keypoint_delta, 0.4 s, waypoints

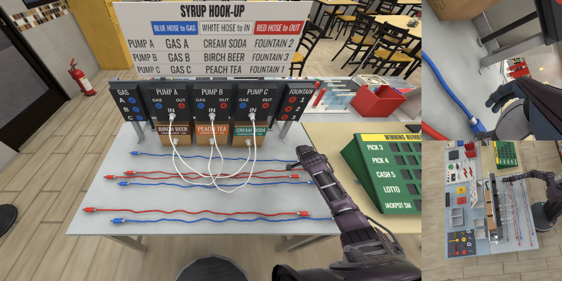R 419 619 433, 40 91 14, 6 -18 98, 36, tips 13 14 105, 20 63 105, 5 64 105, -8 34 56, -18 33 50. Base. Head -9 49. Camera 661, 0 75 66, 100 0 0

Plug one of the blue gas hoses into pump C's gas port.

R511528505501497511500503485t499507500i500492500m500492500l500500500 B500500500 E500500
